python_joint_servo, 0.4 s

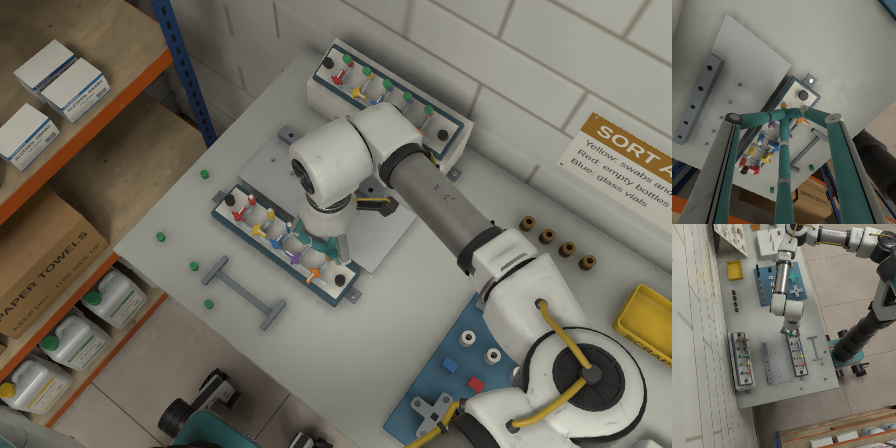R joints 90 34 -101 100 -92 79 65, 472 -61 88, 0 0 -100, -100 -1 0, 0, tips 0 -4 200, 6 4 200, -5 4 200. Torso joints 489. Base. Camera 191 -249 1006, 32 20 -92, 54 -84 0
arm.servo_j([1.572, 0.592, -1.771, 1.739, -1.608, 1.372, 1.143])
arm.gripper.move(0.000)
arm.move_thumb(0.000, -0.004, 0.200)
arm.move_index(0.006, 0.004, 0.200)
arm.move_middle(-0.005, 0.004, 0.200)
torso.move(0.489)
base.move(0.000, 0.000, 0.000)

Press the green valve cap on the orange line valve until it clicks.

arm.servo_j([1.552, 0.586, -1.779, 1.728, -1.625, 1.356, 1.142])
arm.gripper.move(0.001)
arm.move_thumb(0.000, 0.006, 0.197)
arm.move_index(-0.003, -0.002, 0.196)
arm.move_middle(0.005, -0.003, 0.196)
